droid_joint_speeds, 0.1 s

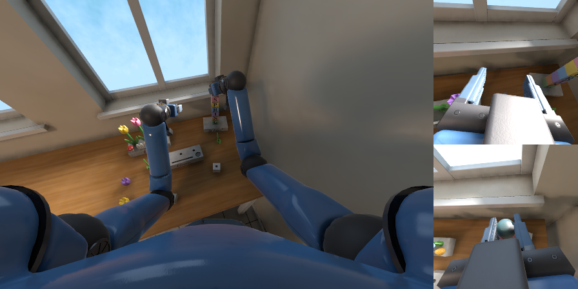R joints -17 41 93 9 -84 -8, 731 13 1043, 68 36 -63, 47 -89 0, 31. L joints 0 19 124 0 -88 0, 635 218 1012, 81 1 -58, 1 -100 0, 72. Torso joints 579. Base. Head 0 56. Camera 102 0 1492, 56 0 -83, 0 -100 0

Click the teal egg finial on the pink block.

[0.00, 0.01, -0.02, 0.00, 0.00, 0.00, 0.24, 0.00, 0.00, -0.01, 0.00, 0.00, 0.00, 0.23, 0.000, 0.000, 0.000, 0.00, 0.00, 0.00]
